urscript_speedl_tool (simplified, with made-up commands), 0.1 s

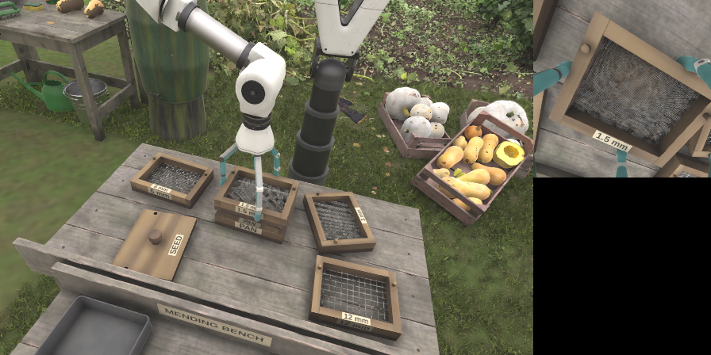R 17 580 597, 1 100 0, 96 -1 -30, 149, tips 0 -74 201, 74 41 200, -73 42 200. Camera 1460, 6 66 75, 100 -10 0

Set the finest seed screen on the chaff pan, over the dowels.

speedl(in_tool([-0.002, 0.001, 0.033, 0.00, 0.00, 0.00]), a=5)
rq_move(60)
set_thumb([0.000, 0.000, 0.000])
set_index([0.000, 0.000, 0.000])
set_middle([0.000, 0.000, 0.000])
